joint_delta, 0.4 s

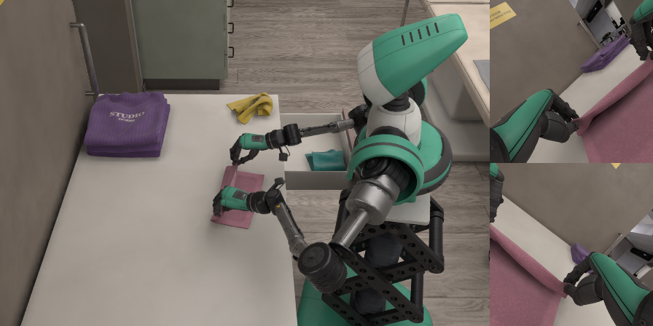R joints 17 30 -40 119 -13 -53 47, 520 -67 864, 49 10 -87, 85 18 50, 0, tips 15 38 124, 22 52 126, 7 52 125, -13 47 122, -28 49 109. L joints 52 65 -79 125 -13 -51 88, 506 159 864, 49 -8 -87, -86 14 -49, 0, tips 16 -39 124, 22 -52 126, 4 -51 127, -13 -47 122, -28 -49 109. Torso joints 254. Base. Camera 134 1310 2139, 19 -72 -67, -97 -26 1

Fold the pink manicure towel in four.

R454510496509424539547500t505539477i496474487m498488494r500501500l500500500 L456507494505402496556501t505462478i496526487m501516491l500500500 B500500500
